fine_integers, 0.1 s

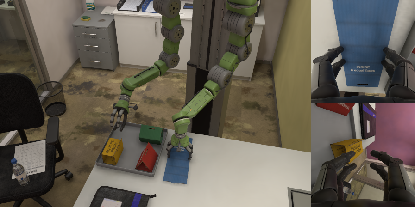R 563 -214 150, 85 30 -43, 42 10 90, 36, tips 18 -27 147, 18 26 147, -18 26 147, -18 -26 147. L 450 113 21, 0 0 -100, 39 -92 0, 95, tips 19 56 148, 18 -55 148, -18 -55 147, -18 58 147. Base. Camera 1363 602 1250, -63 -44 -64, -55 83 -2
56287,-21368,14961,13399,18041,11796,3636,1839,-2684,14661,1842,2552,14654,-1842,2552,14673,-1842,-2564,14696,45045,11278,2060,-30780,-6217,-51,9509,1861,5607,14797,1842,-5501,14754,-1842,-5508,14743,-1842,5767,14700,0,0,0

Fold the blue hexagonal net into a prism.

57016,-19896,18098,15025,18430,12191,6706,1839,-4384,14661,1842,4452,14654,-1842,4452,14673,-1842,-4464,14696,45132,11252,4101,-30787,-6218,-55,8046,1861,4107,14796,1842,-2701,14654,-1842,-2708,14643,-1842,2567,14600,9,-3,0
